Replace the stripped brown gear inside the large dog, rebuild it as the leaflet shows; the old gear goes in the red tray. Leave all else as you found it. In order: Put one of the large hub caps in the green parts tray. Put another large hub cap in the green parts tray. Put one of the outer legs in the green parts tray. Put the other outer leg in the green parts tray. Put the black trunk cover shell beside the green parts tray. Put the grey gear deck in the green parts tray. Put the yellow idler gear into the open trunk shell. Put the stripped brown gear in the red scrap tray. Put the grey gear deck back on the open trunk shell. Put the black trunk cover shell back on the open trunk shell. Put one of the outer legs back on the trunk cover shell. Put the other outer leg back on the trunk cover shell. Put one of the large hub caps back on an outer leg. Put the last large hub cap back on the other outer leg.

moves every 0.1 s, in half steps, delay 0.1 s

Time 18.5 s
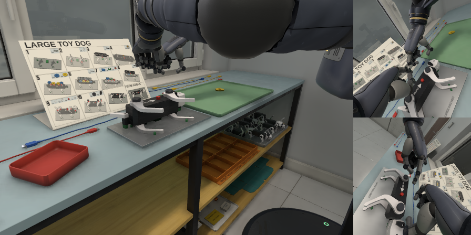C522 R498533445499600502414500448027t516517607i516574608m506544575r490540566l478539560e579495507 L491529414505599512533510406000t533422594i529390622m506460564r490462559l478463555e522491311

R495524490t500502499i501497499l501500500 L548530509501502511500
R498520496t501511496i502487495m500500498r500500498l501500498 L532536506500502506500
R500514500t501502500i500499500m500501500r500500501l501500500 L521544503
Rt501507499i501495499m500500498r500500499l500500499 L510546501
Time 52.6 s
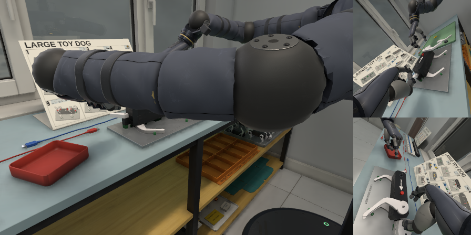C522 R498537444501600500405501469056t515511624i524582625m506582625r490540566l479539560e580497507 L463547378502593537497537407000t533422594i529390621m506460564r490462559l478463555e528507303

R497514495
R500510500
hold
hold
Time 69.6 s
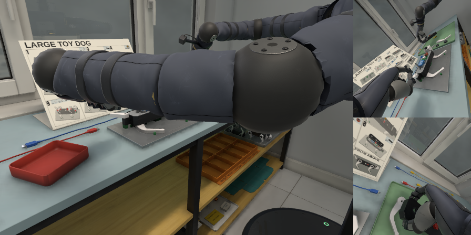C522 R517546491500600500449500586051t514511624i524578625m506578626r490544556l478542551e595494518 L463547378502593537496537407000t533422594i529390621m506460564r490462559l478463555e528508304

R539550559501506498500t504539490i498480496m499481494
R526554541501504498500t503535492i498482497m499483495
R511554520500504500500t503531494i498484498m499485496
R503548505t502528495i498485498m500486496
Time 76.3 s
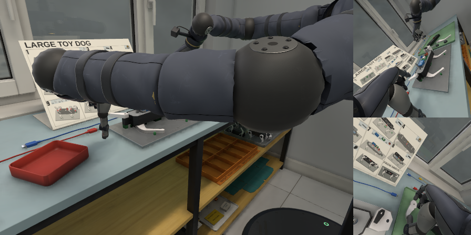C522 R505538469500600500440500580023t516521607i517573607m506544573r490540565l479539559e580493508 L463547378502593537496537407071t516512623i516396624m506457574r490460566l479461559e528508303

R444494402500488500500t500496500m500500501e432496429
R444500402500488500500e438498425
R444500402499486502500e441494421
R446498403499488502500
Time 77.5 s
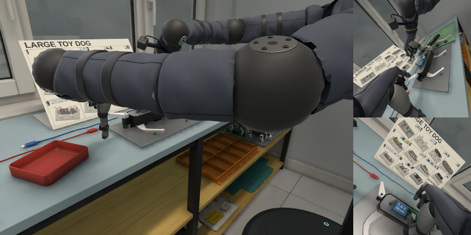C522 R481546425500600500426500567027t516517606i516576608m506544574r490540566l479539560e554496468 L463547378502593537496537407071t516512623i516396624m506457574r490460566l479461559e528508304

hold
R502502501
hold
hold
R500500500
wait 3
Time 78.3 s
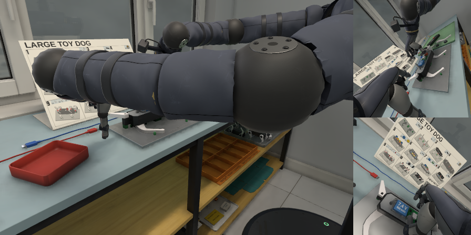C522 R481547425500600500426500567027t516517606i516576608m506544574r490540566l479539560e554496469 L463547378502593537496537407071t516512623i516396624m506457574r490460566l479461559e528508303

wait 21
R502512501501498498500
R502528501
R503542500
R503548500
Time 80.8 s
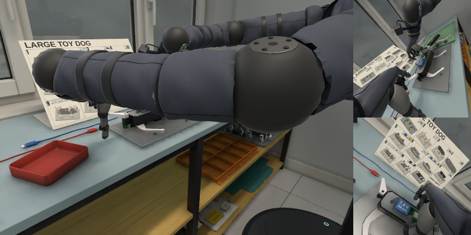C522 R481551425500600500426500567027t516517606i516576608m506544574r490540566l479539560e554497468 L463547378502593537496537407071t516512623i516396624m506457574r490460566l479461559e528508303

R502540501500498500500
R502526501
R500512500
hold
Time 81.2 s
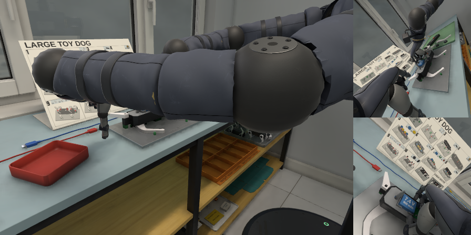C522 R481558425500600500425500566027t516517606i516576607m506544574r490540566l479539560e555502468 L463547378502593537496537407071t516512623i516396624m506457574r490460566l479461559e528508303

hold
Rt500504500i500496501
Rt501512500i501489501
Ri501488501
Rt501507500i501495500
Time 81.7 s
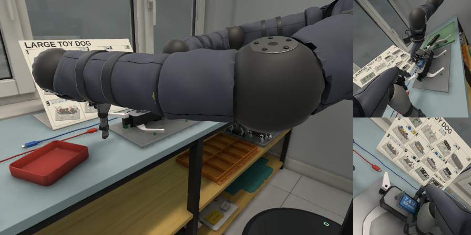C522 R481559425500600500425500566021t516522607i517571608m506544574r490540566l479539560e555502468 L463547378502593537496537407071t516512623i516396624m506457574r490460566l479461559e528508303

Rt500498499i500498498r500500499
Rt500502497i501493496m500500497r500500497l500501498
Rt501507497i502489495l500500497
Rt501510497m500500497r500500497
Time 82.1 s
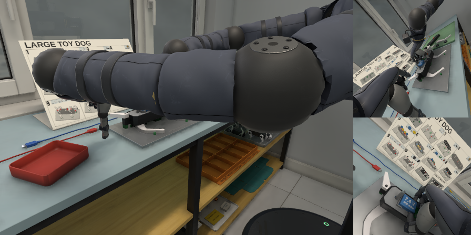C522 R481559425500600500425500566019t516522606i517568607m506544573r490540565l479539559e555502468 L463547378502593537496537407071t516512623i516396624m506457574r490460566l479461559e528508303

Rt501512497i502487496m500500497r500500497l501500498
R500494500i502487495m500500497r500500497l501501498
R500488500m500500497r500500497l501501498
R500480500t501512495m500500497r500500497l500500498
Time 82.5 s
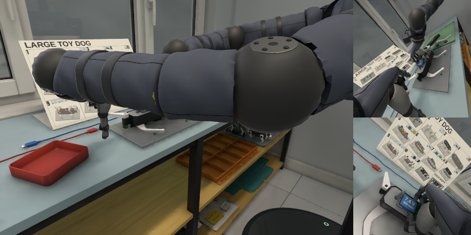C522 R481558425501600500425500566018t517523607i517568608m506544569r490540561l479539556e555502468 L463547378502593537496537407071t516512623i516396624m506457574r490460566l479461559e528508303

R500474500
R500460500m500500497r500501497l500500498e494474500
R500448500
R502442501
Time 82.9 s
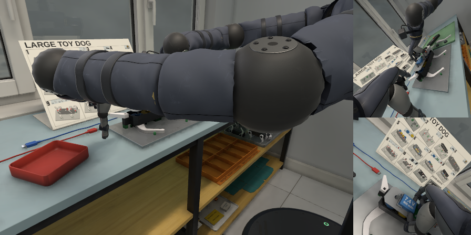C522 R481553425500600500425500566018t517523607i517568608m506544566r491540558l479540553e554499468 L463547378502593537496537407071t516512623i516396624m506457574r490460566l479461559e528508303

R503448500m500501498r499501499l500501499
R500460500
R498476499
R500490500r500501499l500501499
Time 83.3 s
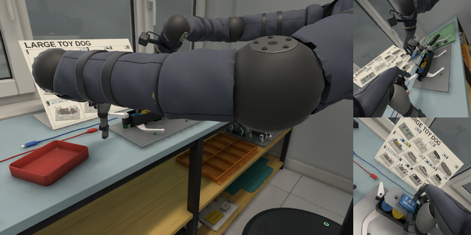C522 R481542425500600500425500566018t517523607i517568608m506545563r490541557l479541552e554494469 L463547378502593537496537407071t516512623i516396624m506457574r490460566l479461559e528508304

hold
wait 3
R500498500
hold
R508498507
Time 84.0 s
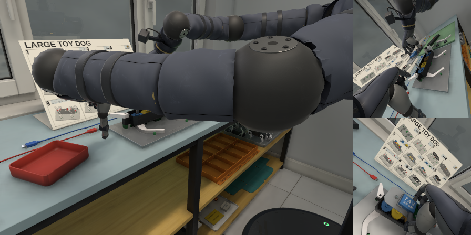C522 R481541425500600500425500566018t517523607i517568608m506545563r490542556l478542551e554493469 L463547378502593537496537407071t516512623i516396624m506457574r490460566l479461559e528508304

R521500515
R541500535
R561502552e531498571
R576502565
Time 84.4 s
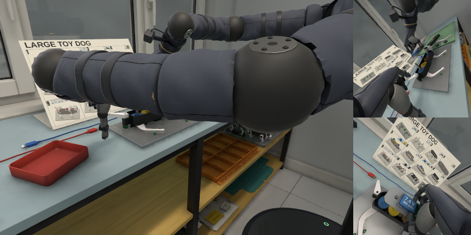C522 R486541429500600500425500566018t517523607i517568608m506545563r490542556l478542551e556494475 L463547378502593537496537407071t516512623i516396624m506457574r490460566l479461559e528508304

R583502572501502498500
R586500574
R586502574e569500586
R586502574e574498579
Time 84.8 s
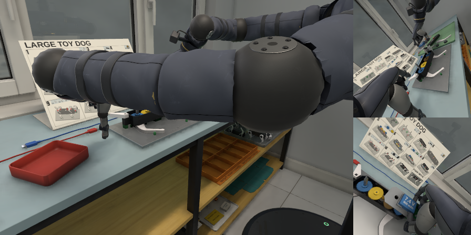C522 R503541444500600501425499567018t517523607i517568608m506545563r490542556l478542551e567494494 L463547378502593537496537407071t516512623i516396624m506457574r490460566l479461559e528508304

R586504574e581498575
R586506574e589498571
R586510574e599498569
R586514574e604500557
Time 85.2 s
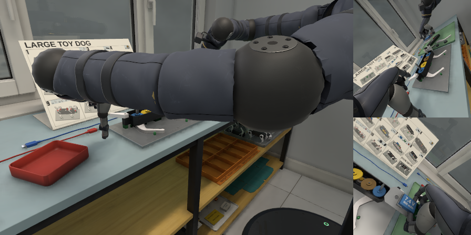C522 R521542460500600501425499567018t517523607i517568608m506545563r490542556l478542551e584494511 L463547378502593537496537407071t516512623i516396624m506457574r490460566l479461559e528508304

R585518573498502499500e612500551
R583522572e618496543
R585528570e622492533
R583530569
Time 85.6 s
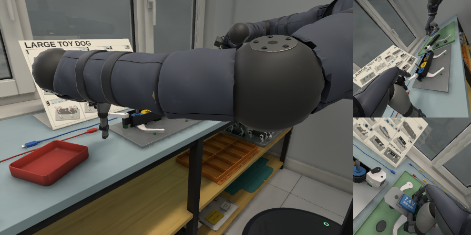C522 R539546477500600500426500567018t517523607i517568608m506545563r490542556l478542551e608494523 L463547378502593537496537407071t516512623i516396624m506457574r490460566l479461559e528508304

R583532569
R580534569
R577536566
R565540556t499511495r500501500
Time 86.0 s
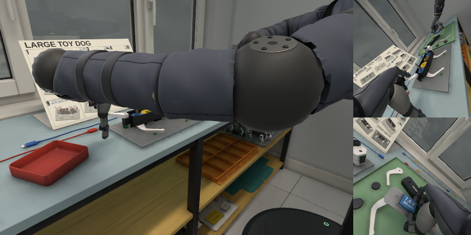C522 R557554492500600500426500567018t517523607i517568608m506545563r490542556l478542551e636491527 L463547378502593537496537407071t516512623i516396624m506457574r490460566l479461559e528508304

R550544540
R527548523
R511550509
R502542501
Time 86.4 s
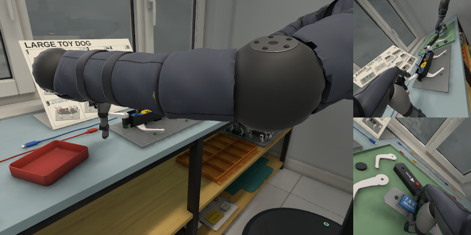C522 R568563501500600500426500567018t517523607i517568608m506545563r490543556l478542551e651488525 L464547378502593537496537407071t516512623i516396624m506457574r490460566l479461559e528508304

R500528500t500510496i502489495
R500514500t500504498i501495498
Rt500499500i500501500
Rt500498500i500502500
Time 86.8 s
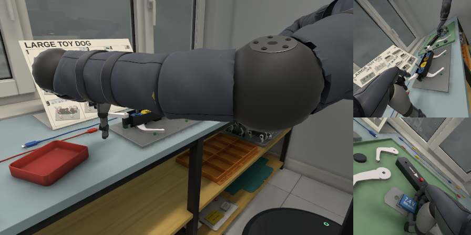C522 R568570502501600500426500567018t516523607i517568608m506545563r490543556l478542551e649489525 L463547378502593537496537407071t516512623i516396624m506457574r490460566l479461559e528508304

Rt500496500i500503500
Rt499495500i499504500
Rt499495500i499506499m500499504r500499504l500499503
Rt500498500m500498507
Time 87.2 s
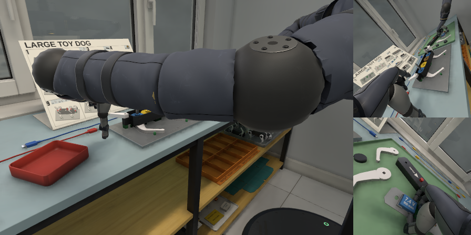C522 R568570502501600500426500567024t516519607i517572608m506545563r490543556l478542551e649489525 L463547378502593537496537407071t516512623i516396624m506457574r490460566l479461559e528508304

Rm500498507r500498507l501498506
Rm500500506
Rm500501504r499500503l500500503
Rm500501503r500500502l500500502
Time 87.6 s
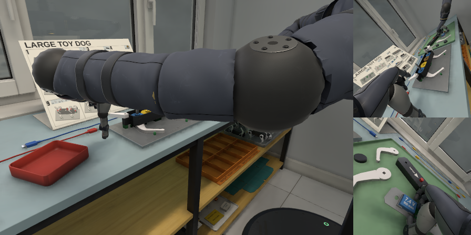C522 R568570502501600500426500567027t516517607i516577607m506543571r490541563l479539557e649489525 L463547378502593537496537407071t516512623i516396624m506457574r490460566l479461559e528508304

Rr500500502l500500502
Rm500500501
Rr500499501
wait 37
R500498500 L500498500t500498501i500501500
R500486500 L500488500t499485502i499509501
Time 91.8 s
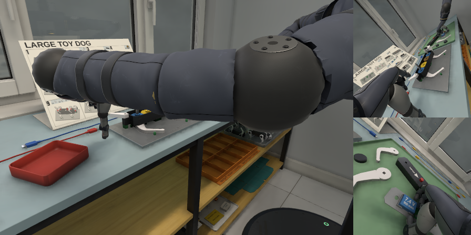C522 R568570502501600500426500567028t516517607i516577607m506543574r490540566l479539559e649489525 L463547378502593537496537407071t516512623i516396624m506457574r490460566l479461559e528508304

R500472500 L500474500t500483500i500512501
R500456503 L503460503t500487498i500508499
R501450508t500505499i500496500 L505452507t500492493i500504498
R498462511500496500500t501512499i501488500 L508464515497502500500t501490486i500508488e497478497
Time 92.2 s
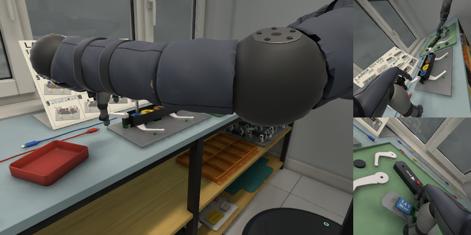C522 R568563502501600500426500567028t516517607i516576607m506543574r490540566l479539559e651488525 L464540379502593537496537407047t515495623i515410626m506457574r490460566l479461559e528506303

R497482516502490501500t501509500i501493501 L512482526495504503500t501490485i501512482e493482505
R496494523502480501500t500502499i500499499m500500499 L521494547492506503500t501489489i501510484e491488513
R495498530501470498500t500495500i501497500m500500501 L531498566489508504500t501488495i501509492
R494500537501464498500t501503500m500500501 L540498582485510505500t501489499i501510499
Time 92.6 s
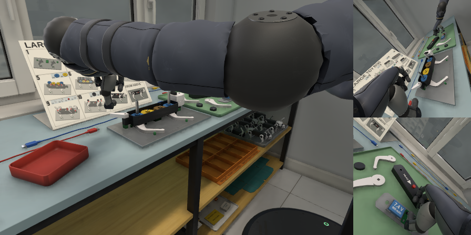C522 R567559506500600501419500559016t517526606i517569607m506543574r490540566l479539559e656485523 L467537386501594533492533406027t517482607i516423608m506457574r490460566l479461559e527502304

R493504544500464500500t500501499i500496499m500500499 L545498594482512506500t500496500i500502500
R494504547502462501500t500501500i500498500m500501500 L546500600482512506500t500500499i500501499m500500499r500500499l500500499e478478560
R494502547503462500500t500501500m500501500 L546498600482512506500t500500499i501505500m500500501r499500500l500500501
R494502547503462500500t500504499i501496499m500500499r500501499l500500499 L547498599482512506500t500499500i500505501m500500501r500500501l500500501
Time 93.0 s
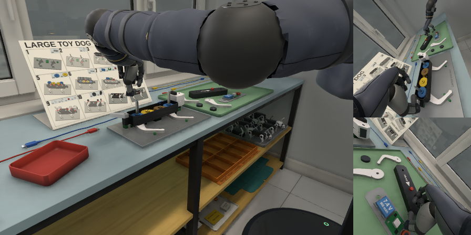C522 R565560516501600502406500534013t517526606i518565607m506544574r490540566l479539559e661483522 L476537406500598520483519403017t517475606i517429607m506456574r490460566l479461559e522499314

R492504546502462501500t500502500i500499500m500499500r500501500l500499500 L547500596484512507500t500497501i500504501r500500501
R494504547502462501500t500503499i500497499 L541500585484512507500t500497500i500503500e490474576
R494502547503462500500t500501501i499502501m500500501r500500501 L534502571485510505500t500501500i500502499
R492502546503462500500l501500500 L525506551488508505500t500498499i501505498m500500498r500500498l500500499
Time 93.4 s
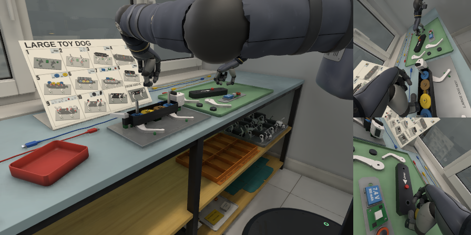C522 R563560526500600503400500507008t517530605i518562607m506543574r490541566l478539559e662482522 L485537425497600507474506404011t517472606i517434608m506457575r490460567l479461560e519494331

R492502546503462500500 L518514534492506503500t500499500i500501500m500500499r500500499
R493502544503462500500 L512530526i500502500
R493502542501462498500 L512548526i500498501m500500501r500500501
R493502536501468498500 L507556516500500500500i500499500l500500501
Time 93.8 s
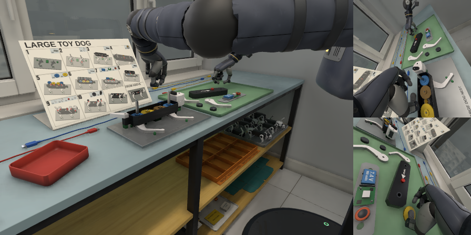C522 R562561536499600505402500479009t517530606i518565608m506543574r490541566l479539559e657484523 L489542433495600502470500404009t517471606i518437607m506457573r490460566l478461559e519494341

R492502530502474501500 L505554507
R497502519502482501500 L501540498
R499500510500490500500 L500524497
L500510500
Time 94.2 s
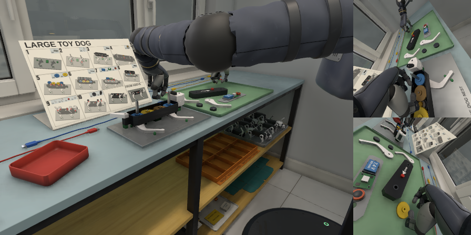C522 R560561541498600505407500462009t517530606i518565608m506543574r490541566l479539559e652487525 L489552435495600501470500405010t517471606i518436608m506457574r490460566l478461560e520500343

R500500503500498500500 L502504501
hold
hold
L498500499
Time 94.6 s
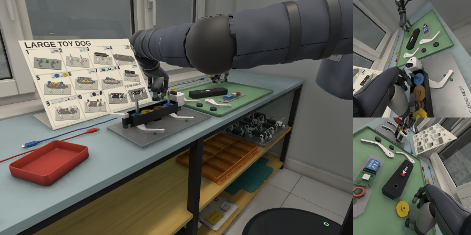C522 R560561542498600505408500461009t517530606i518565608m506543574r490541566l479539559e651487525 L490553435495600502470500405010t517471606i518436608m506457574r490460566l478461560e520501343

hold
hold
hold
R501508496 L500508500
R501518493 L500518500e502502501
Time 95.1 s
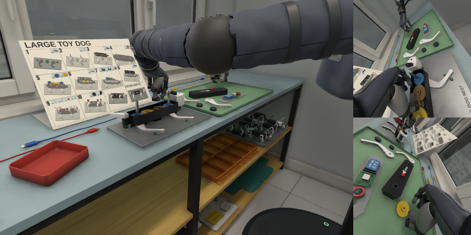C522 R560561542498600505408500461009t517530606i518565608m506543574r490541566l479539559e651487525 L489553435495600502470500405010t517471606i518436608m506457574r490460566l478461560e520501343

R502530491 L501528498
R502536494 L500530500
R501530496 L500528500
R501520498 L500518500
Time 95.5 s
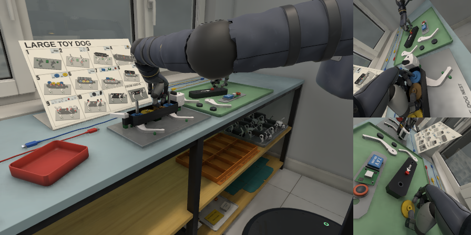C522 R561568541498600505408500461009t517530606i518565608m506543574r490541566l479539559e650488525 L489559435495600502470500405010t517471606i518436608m506457574r490460566l478461560e520503344

R500510500 L501508498
hold
hold
R500502500501500498500t500504500i500496501 Lt500496500i500504500
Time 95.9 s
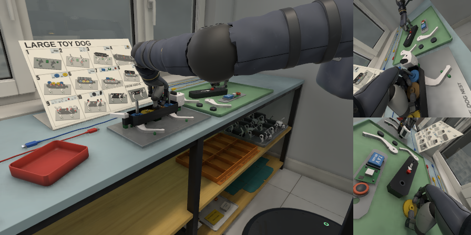C522 R561570541498600505408500461009t517530606i518564607m506543574r490541566l479539559e649488525 L489561435495600502470500405010t517471606i518436608m506457574r490460566l478461560e521504344

Rt500505500 Lt500495500i500505500
Rt500501500i500496501
Rt501503498i501498499 Lt500499500i500503500
Rm500500499r500500499l500501499 Lt501499498i501503498m500500499r500500499l501500499
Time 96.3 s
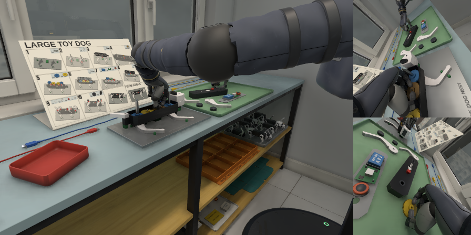C522 R561569541498600505408500461006t517531607i518560608m506543574r490541566l479539559e649488525 L490561434495600502470500404004t517468607i518440608m506457574r490460566l478461560e521504344

Rt501505498i501497498m500500498r500500498 Lm500500498r500500498l501499498
Rm500500498l500500498 Lt501497499i501503499m500500497r500500497
R501494498i500498500m500500498r500500498l500500499 L500490500l500500498
R501484498t500503499 L500478500t500496499i500504499m500500497r500500497l500500498
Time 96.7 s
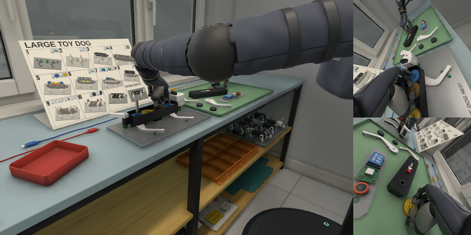C522 R561570541498600505408501461003t518533606i519559606m506543572r490541564l479539558e649488525 L489561435495600502470500404003t518467606i519441607m506457572r490460564l479460558e521504344

R500474500t500503499i500497499 L500462500t500495498i500505498m500500497r500500497l500500498
R499468502t500504498i500496498m500500499r500500499l500500499 L500450500t500494497i501506497m500500497r500500497l501499498
R500460500t500505498i500495498 L500438500m500500497r500500497l501499498
R500456500i501494498m500500498r500501498l500500499 L500434500m500500497l500499498e494462495
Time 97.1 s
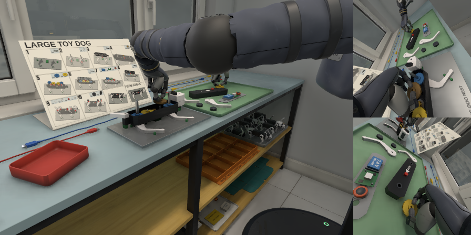C522 R561564541498600506408501461002t518534606i518559607m506543571r490540563l479539557e651487525 L490552435495600502470500405003t518467606i518441608m507457568r490460561l479460555e520501343

R500464500t500506497i501494497m500500498l500501499 L500446500t500495498i501505498m500500497r500499497l500500498e495466496
R500478500t501507497i502493496m500500498r500501498l500501498 L501466498m500500497l500500498
R501492498t501508497i502492496m500500498r500500498 L500486500t500496498i500504498m500499498l500499498
Rt501509496m500500498r500500498l501500498 Lr500499499
